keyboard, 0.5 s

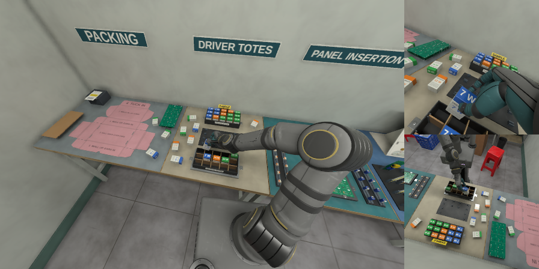R 40 615 440, -48 87 9, 19 0 98, 13, tips 13 21 104, 13 57 105, 5 37 60. Base. Camera 751, 0 78 62, 100 0 0

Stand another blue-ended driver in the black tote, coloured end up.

> a30 r3 s1 i1 j4 x4
